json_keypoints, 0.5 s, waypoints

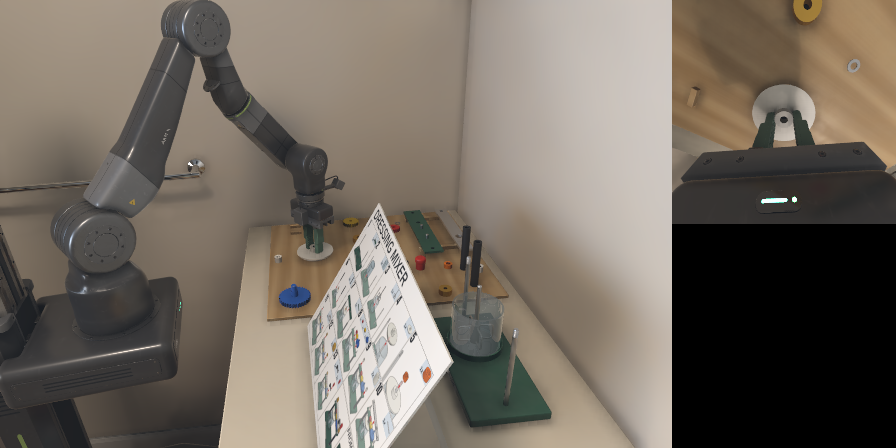R 502 186 33, 0 0 -100, 50 -87 0, 25. Base. Camera 332 -893 632, 19 88 -44, 97 -23 -5
{"arm": {"points": [501.8, 186.5, 152.8, 490.8, 205.6, 32.8, 513.1, 166.6, 32.9]}, "base": [0.0, 0.0, 0.000]}

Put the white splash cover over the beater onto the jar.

{"arm": {"points": [517.8, 154.3, 218.8, 508.2, 171.2, 98.7, 528.0, 136.6, 98.8]}, "base": [-0.2, 0.0, 0.000]}
